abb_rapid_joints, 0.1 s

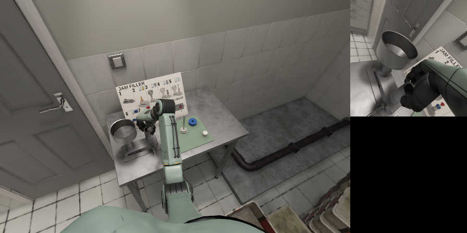R joints -53 26 95 26 -93 -39, 361 537 151, 1 0 -100, -17 99 0, 36, tips 19 27 148, 31 82 150, 8 83 149, -14 52 68. Torso joints 694. Base. Head 45 48. Camera 86 55 853, 48 47 -74, 70 -71 0
MoveAbsJ [-52.8,26.0,94.6,25.6,-92.8,-39.5], vmax, fine, tool0;
g_MoveTo 36.2;
Set_thumb [18.9,27.3,148.4];
Set_index [30.6,81.8,149.7];
Set_middle [8.2,83.3,149.4];
Set_ring [-14.3,52.2,67.7];
Set_torso [694.0];
Set_base [0.0,0.0,0.0];
Set_head [44.6,47.9];

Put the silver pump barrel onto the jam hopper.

MoveAbsJ [-56.3,21.9,101.2,13.4,-88.1,-20.5], vmax, fine, tool0;
g_MoveTo 21.2;
Set_thumb [21.7,52.0,142.1];
Set_index [28.9,69.5,146.5];
Set_middle [7.3,71.9,146.2];
Set_ring [-14.3,52.3,67.7];
Set_head [44.5,47.9];
